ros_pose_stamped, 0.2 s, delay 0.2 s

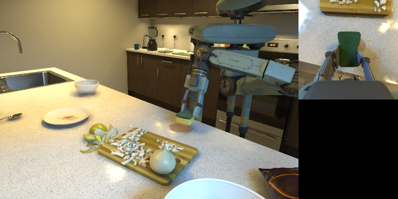R 487 -258 70, 39 -24 -89, -52 -85 0, 45. Camera 1327 -395 411, -94 -3 -33, -4 100 1
pose: {position: {x: 0.4865, y: -0.2578, z: 0.0698}, orientation: {x: 0.936, y: -0.263, z: 0.224, w: 0.065}}
gripper: {position: 0.0445}

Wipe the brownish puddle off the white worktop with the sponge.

pose: {position: {x: 0.5429, y: -0.2158, z: 0.0681}, orientation: {x: 0.932, y: -0.280, z: 0.222, w: 0.065}}
gripper: {position: 0.0427}
